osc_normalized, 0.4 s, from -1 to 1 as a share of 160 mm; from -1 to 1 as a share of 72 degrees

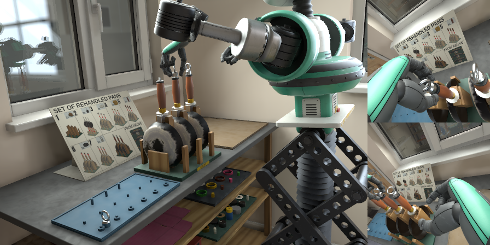R 389 -183 383, 1 88 -47, 100 -2 0, 21, tips 14 22 125, 15 72 126, 6 43 74, -10 40 66, -22 39 59. L 467 107 361, -1 -3 -100, -96 -27 2, 27, tips 15 -26 125, 24 -67 125, 6 -68 125, -9 -40 66, -22 -39 59. Base. Camera -275 1145 490, 55 -80 -25, -83 -56 -6

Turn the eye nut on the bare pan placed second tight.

[0.000, 0.000, 0.000, 0.000, 0.000, 0.000, 0.56, 0.000, 0.000, 0.000, 0.000, 0.000, 0.000, 0.000, 0.000, 0.000, 0.000, 0.000, 0.000, 0.000, 0.000, 0.000, -0.001, -0.004, 0.003, 0.003, 0.010, 0.647, 0.44, 0.000, 0.000, 0.000, 0.000, 0.000, 0.000, 0.000, 0.000, 0.000, 0.000, 0.000, 0.000, 0.000, 0.000, 0.000, 0.000, 0.000, 0.000]
